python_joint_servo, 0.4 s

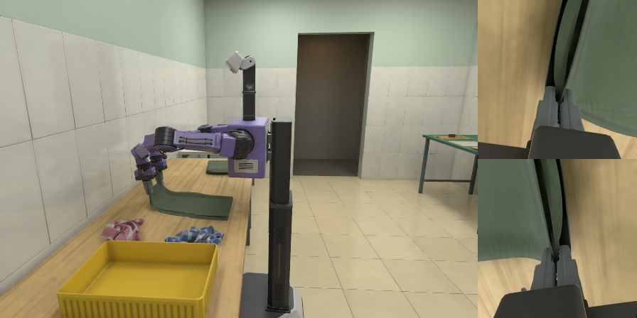R joints 82 20 89 72 -56 -104 -10, 555 -65 83, -12 6 -99, 99 5 -11, 7. L joints 100 20 62 75 -41 -83 -15, 551 80 83, -11 -8 -99, -99 -6 12, 7. Torso joints 729. Base. Camera -112 1480 616, 14 -96 -24, -99 -14 -1
right.servo_j([1.439, 0.356, 1.549, 1.251, -0.973, -1.806, -0.166])
right.gripper.move(0.007)
left.servo_j([1.751, 0.346, 1.079, 1.314, -0.719, -1.451, -0.265])
left.gripper.move(0.007)
torso.move(0.729)
base.move(0.000, 0.000, 0.000)

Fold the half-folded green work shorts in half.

right.servo_j([1.469, 0.385, 1.542, 1.320, -0.952, -1.822, -0.119])
right.gripper.move(0.006)
left.servo_j([1.795, 0.372, 1.074, 1.385, -0.714, -1.452, -0.230])
left.gripper.move(0.006)
